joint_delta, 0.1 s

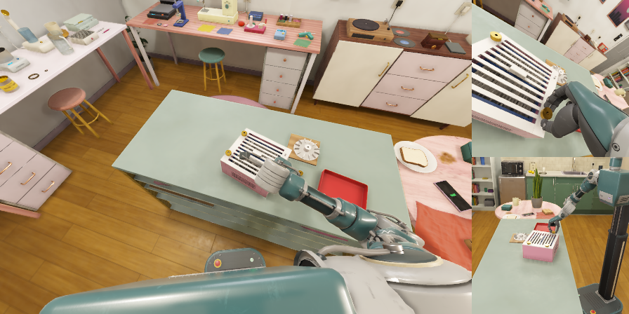R joints 13 42 -46 130 1 -108 93, 392 -177 134, 1 1 -100, 73 -69 0, 21, tips 15 24 124, 24 61 126, 7 59 126, -10 40 66, -21 39 60. Torso joints 822. Base. Head -5 58. Camera 121 -10 729, 53 -4 -85, -9 -100 0

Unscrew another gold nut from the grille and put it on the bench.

R494566488522532617418483t501511497i499496498m499496497r500500497l501500497 B500500500 E501499
